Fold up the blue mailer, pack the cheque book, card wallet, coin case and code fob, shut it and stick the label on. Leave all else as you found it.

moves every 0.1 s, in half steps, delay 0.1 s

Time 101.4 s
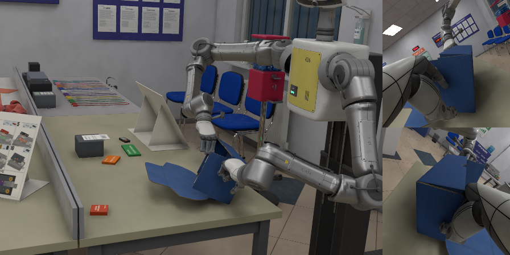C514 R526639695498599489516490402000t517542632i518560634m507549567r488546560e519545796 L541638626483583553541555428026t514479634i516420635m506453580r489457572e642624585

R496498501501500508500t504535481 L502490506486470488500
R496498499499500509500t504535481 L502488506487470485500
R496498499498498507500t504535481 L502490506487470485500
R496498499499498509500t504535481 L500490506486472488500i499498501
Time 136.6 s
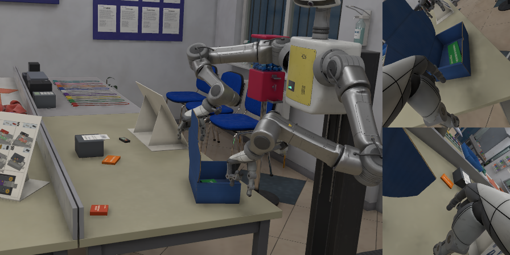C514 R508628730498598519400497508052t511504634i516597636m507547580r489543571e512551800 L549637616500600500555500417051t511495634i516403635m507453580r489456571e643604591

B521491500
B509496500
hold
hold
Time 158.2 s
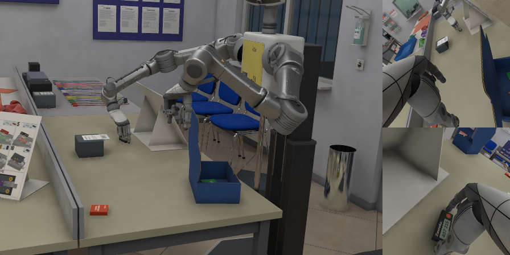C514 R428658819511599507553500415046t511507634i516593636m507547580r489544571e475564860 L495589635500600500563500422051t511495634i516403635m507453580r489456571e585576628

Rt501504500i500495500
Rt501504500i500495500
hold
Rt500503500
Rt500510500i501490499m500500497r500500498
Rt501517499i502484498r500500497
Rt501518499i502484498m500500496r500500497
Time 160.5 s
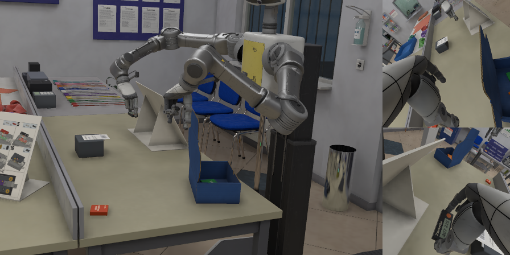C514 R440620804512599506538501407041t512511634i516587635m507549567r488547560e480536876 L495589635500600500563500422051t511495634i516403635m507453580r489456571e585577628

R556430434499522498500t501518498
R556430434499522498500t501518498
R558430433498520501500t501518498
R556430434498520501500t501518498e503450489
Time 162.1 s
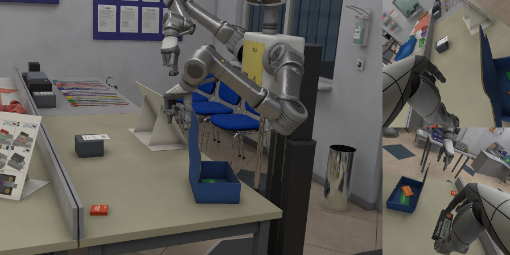C514 R489560744513599497477500403041t512511634i516587635m507549567r488547560e486487858 L495589635500600500563500422051t511495634i516403635m507453580r489456571e584577628

R556432434498522501500t501518498e516446432
R558438431497522499500t501518498e520446426
R560462426497522499500t501518499
R561492422500524500500t501518499
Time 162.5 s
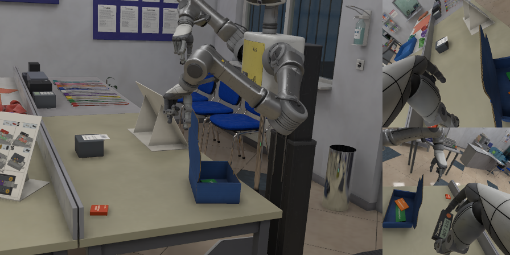C514 R501547728512599495461500408041t512511634i516587635m507549567r488547560e490475843 L495589635500600500563500422051t511495634i516403635m507453580r489456571e584577628

R552532427500522500500t501518498
R543562432498520501500t501518498
R539580437498518501500t501518498
R536584442497518499500t501518498e483552390
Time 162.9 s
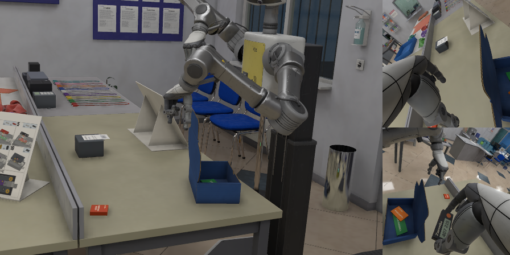C514 R512555712511599494447500415041t512511634i516587635m507549567r488547560e489474819 L495590635500600500563500422051t511495634i516403635m507453580r489456571e584577628

R537586444497518499500t501518498e490556392
R537586444498518501500t501518498
R536586442498516501500t501518498
R535586440498516501500t501518498
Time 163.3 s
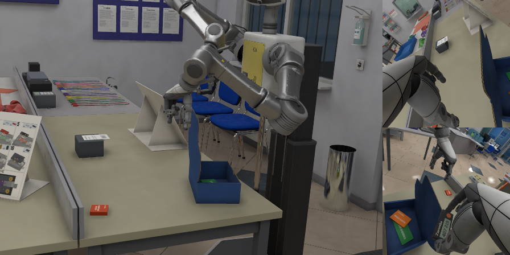C514 R519574698510599492436500423041t512511634i516587635m507549567r488547560e488485795 L495589635500600500563500422051t511495634i516403635m507453580r489456571e584577628

R534586441498518501500t501518498e522570398
R533584445500518500500t501518499e529568407
R530588455500514500500t501518499e527574420
R523590465498510501500t501518498e521578434
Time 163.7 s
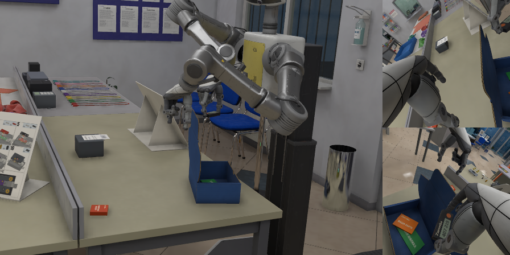C514 R526590686509599491428501431041t512511634i516587635m507549567r488547560e492499773 L495590635500600500563500422051t511495634i516403635m507453580r489456571e584577628

R513590481498506501500t501518498e509578455
R504588494498504501500t501518498e501578470
R499588503t501518498e493584483
R499584504t501518498e486604494
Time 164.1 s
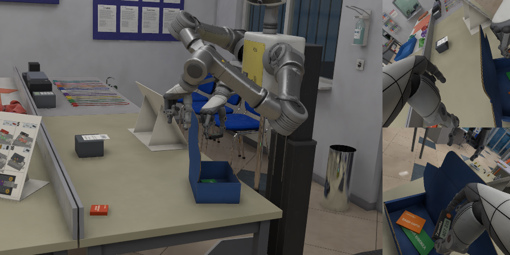C514 R529612680509599490424500435041t512511634i516587635m507549567r488547560e495515762 L495589635500600500563500422051t511495634i516403635m507453580r489456571e584577628

R501584504t501518498e479624507
R501584504t501518498e483630514
R501582504t501518498e490628520
R501582504t501518498e499626523
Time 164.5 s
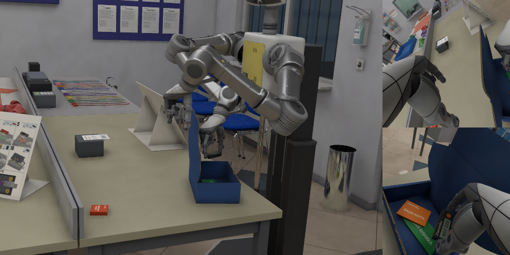C514 R529631680509599490424500435041t512511634i516587635m507549567r488547560e492540763 L495589635500600500563500422051t511495634i516403635m507453580r489456571e584577628

R504584505t501518498e508626525
R501580504t501518499e515618527
R501564504t501518499e517598526
R501544504t501518498e516572522
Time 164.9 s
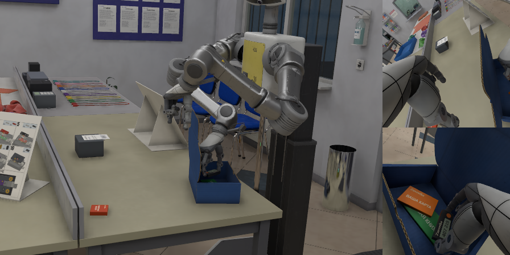C514 R529649680509599490424500435041t512511634i516587635m507549567r488547560e493566769 L495590635500600500563500422051t511495634i516403635m507453580r489456571e584577628

R501528502t501518498e512550517
R501518502t501518498e510536511
R501508502t501518498e506518506
Rt501518498e503506501
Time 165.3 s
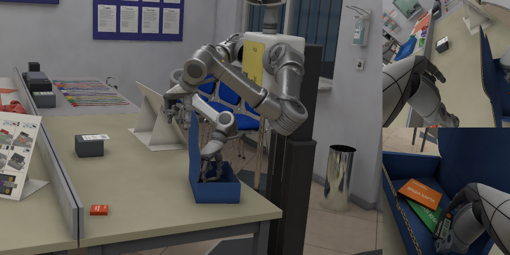C514 R529655680509599490424500435041t512511634i516587635m507549567r488547560e495578773 L495589635500600500563500422051t511495634i516403635m507453580r489456571e584577628

Rt501518498
Rt501518498
Rt501518498
Rt501518498
R501498504t501518498
Rt501518498
Rt501518499
Rt501518499
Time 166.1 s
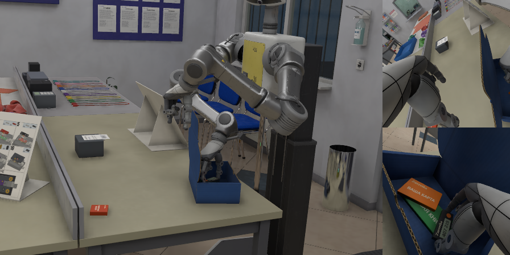C514 R529655681509599490424500435041t512511634i516587635m507549567r488547560e495579773 L495589635500600500563500422051t511495634i516403635m507453580r489456571e584577628

Rt501518498
Rt501518498
Rt500509500i500491500 L489516504
R501496504t500499500i500499500e503510503 L466548507499502503500
Ri500501500e504516507 L449574506497504505500
L441586506497504505500
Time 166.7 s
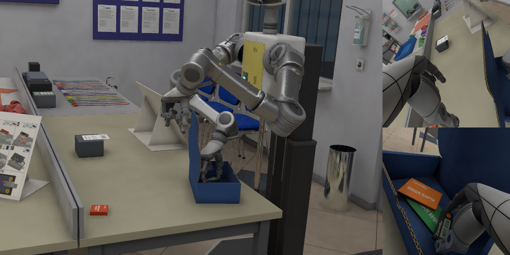C514 R529655681508599490424500435042t512510634i516588636m507549567r488547560e496580773 L491594635500600500562500422051t511495634i516403635m507453580r489456571e582579629

Rt500499500i500501500 L454570506497504505500
Ri500501500 L478532505
R505480503t499495500i500505500m500500501e499502503
R505450503t499494500i500508500m500499506r500498505e492492502
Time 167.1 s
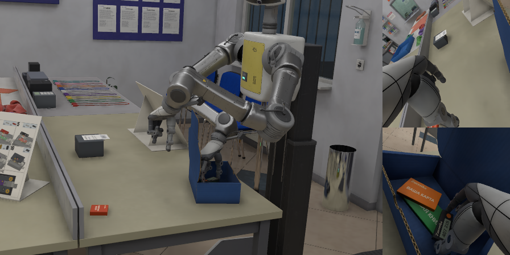C514 R528655681509599490424500435045t512508634i516590635m507549567r488547560e496581774 L482609636497600499560501420051t511495634i516403635m507453580r489456571e576585633

R501432502t499495500r500499505e485474499
R499426503t500499500m500500506r500499506
R494426508t500501500m500500506r501499506
R488426516m500499506
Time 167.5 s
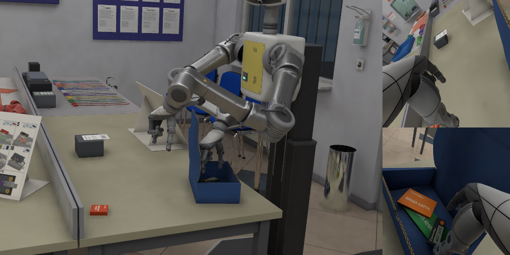C514 R529642681508599489424500435053t511503634i516597635m507548573r488546565e493577775 L482608636497600499560501420051t511495634i516403635m507453580r489456571e576585633

R474434536503500501500m500499505r501498504e464458524
R458452560r500499502e452460547
R444464575503500501500e448468567
R438472581503500501500e449472577
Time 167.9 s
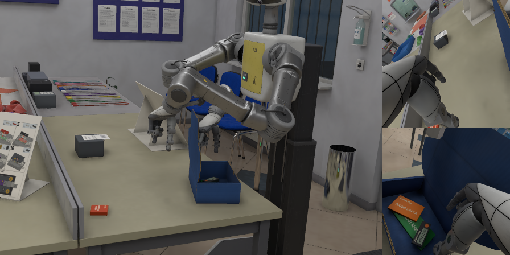C514 R524629686508599490424500435052t511504634i516597635m507547579r490544570e485568781 L482608635497600499560501420051t511495634i516403635m507453580r489456571e576585633

R435474584503500503500r500500501e453470582 L501498504
R436474583e457468587
R436472583504500501500
R435474584504500501500
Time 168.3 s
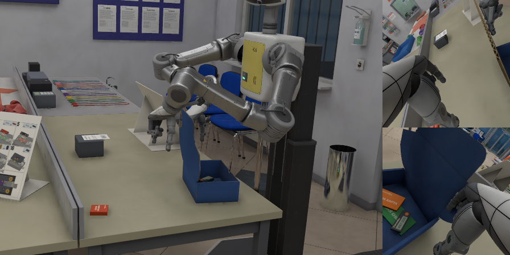C514 R509623705506599491424499435052t511504634i516597636m507547580r489543571e474562799 L482608636497600499560501420051t511495634i516403635m507453580r489456571e576585633

R434474582503500503500i500501500e474464595
R436474583503500503500e479458597
R436472583e487458597
R436472583504502501500e492458599
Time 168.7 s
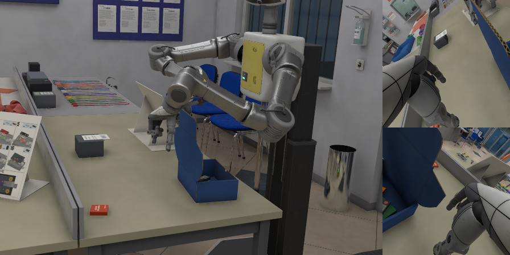C514 R495617723505600493424499435052t511504634i516598636m507547580r489544572e468554821 L482608636497600499560501420051t511495634i516403635m507453580r489456571e576585633

R436472583e499456601
R438474583503500503500e506456597
R438474583e513456599
R438472581503500501500
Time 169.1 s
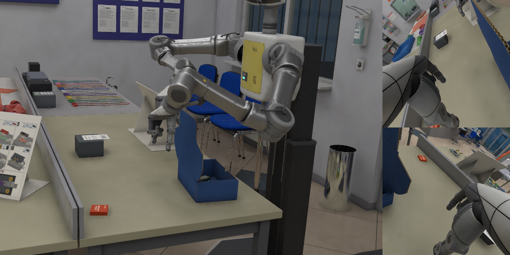C514 R481611741503600495424500435052t511504634i516598636m507547580r489544572e468545843 L482608636497600499560501420051t511495634i516403635m507453580r489456571e576585633

R438472581503500501500
R436472583503500503500
R436472583e536456579
R438472581503502501500e536452572
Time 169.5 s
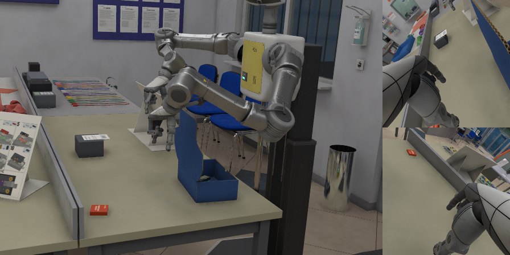C514 R469606756502600497424500435052t511504634i516598636m507547580r489544572e474536864 L482608636497600499560501420051t511495634i516403635m507453580r489456571e576585633

R438472581503502501500e538456567
R438472583503500501500e541460562
R443476577503500501500e537468551
R453478561503500503500e528474535
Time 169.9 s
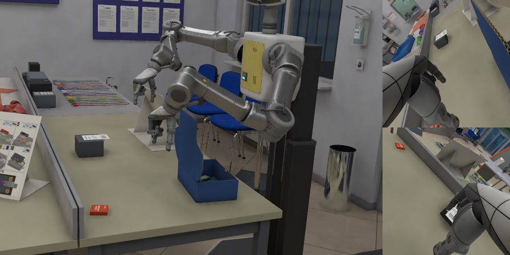C514 R453600776501600499424500435052t511504634i516598636m507547580r489544572e483526880 L482608636497600499560501420051t511495634i516403635m507453580r489456571e576585633

R471486541
R489492518
hold
hold
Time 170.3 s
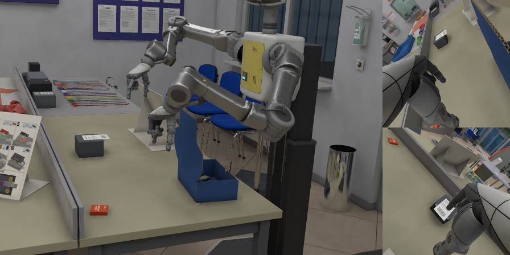C514 R446597786500600500424500435052t511504634i516598636m507547580r489544572e487522886 L482608636497600499560501420051t511495634i516403635m507453580r489456571e576585633

hold
hold
R503500501
hold
hold
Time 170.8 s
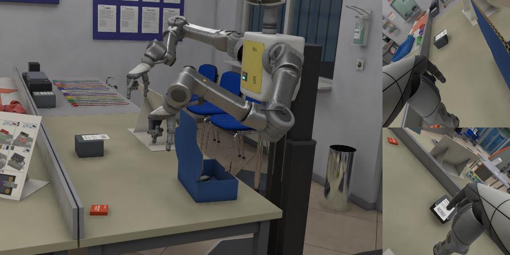C514 R446596786500600500424500435052t511504634i516598636m507547580r489544572e487522886 L482608636497600499560501420051t511495634i516403635m507453580r489456571e576585633

hold
B501503498
B502513493
B504526486
R504498492 B507539480
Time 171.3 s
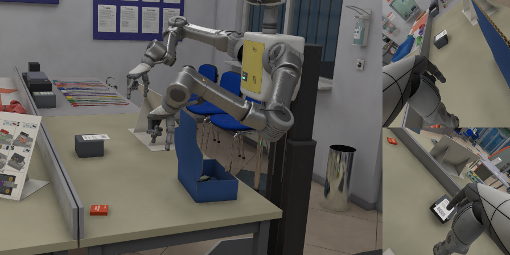C514 R446597786500600500423500436052t511504634i516598636m507547580r489544572e488522885 L481608636497600498559501420051t511495634i516403635m507453580r489456571e575585631

B509549475
B511555471
B512558469
B511558470
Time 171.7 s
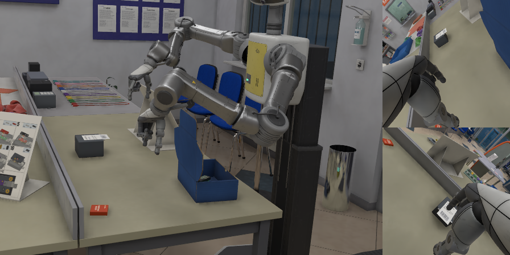C514 R449597775500600500419500442052t511504634i516598636m507547580r489544572e498523872 L473608623497600499553501415051t511495634i516403635m507453580r489456571e566585613

B510554472
B509547475
B507536480
B504524487
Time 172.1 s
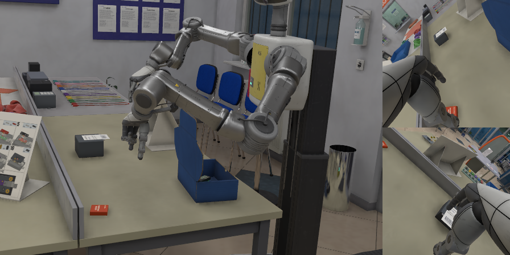C514 R451597764500600500414500449052t511504634i516598636m507547580r489544572e509523857 L462609611497600500546501411051t511495634i516403635m507453580r489456571e554585593

B502511495
hold
hold
hold
